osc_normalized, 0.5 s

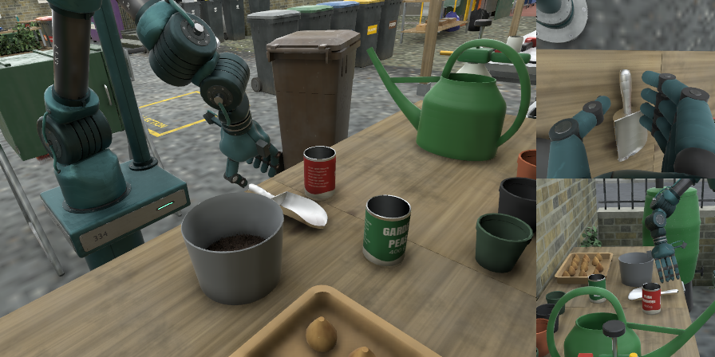R 410 234 910, -23 32 -92, -1 94 33, 38, tips 0 -29 145, 35 27 147, 12 27 147, -12 27 147, -35 27 147. Camera 966 -201 1278, -66 57 -48, 68 73 -7

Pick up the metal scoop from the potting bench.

[-0.020, 0.114, -0.286, 0.000, 0.000, 0.000, 0.47, 0.000, 0.000, -0.001, 0.000, -0.001, -0.001, 0.000, -0.001, -0.001, 0.000, -0.001, -0.001, 0.000, -0.001, -0.001]
